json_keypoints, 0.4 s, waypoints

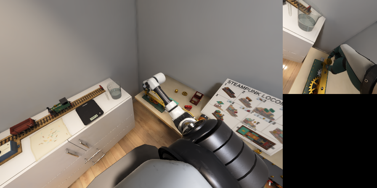R 511 -413 71, 1 0 -100, 100 -1 1, 9, tips 12 31 124, 17 65 125, 6 45 69, -10 42 61, -21 40 55. Base. Head -34 48. Camera 58 -50 676, 55 -38 -75, -57 -82 0
{"arm": {"points": [510.4, -413.4, 190.6, 496.6, -412.9, 70.5, 525.8, -413.1, 70.7], "thumb": [11.8, 30.9, 124.3], "index": [17.5, 65.3, 125.1], "middle": [6.4, 44.7, 69.0], "ring": [-9.6, 41.9, 61.3], "little": [-21.5, 40.5, 55.4]}, "base": [0.0, 0.0, 0.000], "head": [-0.601, 0.837]}

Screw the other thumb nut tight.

{"arm": {"points": [510.6, -412.8, 191.8, 493.2, -412.6, 71.7, 528.9, -413.2, 71.9], "thumb": [15.8, 26.0, 123.8], "index": [14.5, 71.0, 124.9], "middle": [6.4, 44.7, 68.2], "ring": [-9.6, 41.9, 60.9], "little": [-21.0, 40.5, 54.0]}, "base": [0.8, -0.2, 0.000], "head": [-0.593, 0.836]}
